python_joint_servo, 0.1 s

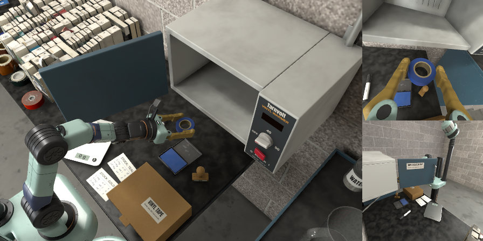R joints 1 18 116 -143 21 -29, 516 -58 1028, 87 -24 -44, -26 -96 0, 57. Torso joints 688. Camera 143 -479 1795, 39 46 -80, 73 -69 -3
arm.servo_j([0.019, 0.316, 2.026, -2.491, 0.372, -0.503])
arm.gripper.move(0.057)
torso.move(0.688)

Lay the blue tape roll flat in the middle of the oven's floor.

arm.servo_j([0.018, 0.324, 2.032, -2.510, 0.384, -0.482])
arm.gripper.move(0.050)
torso.move(0.713)
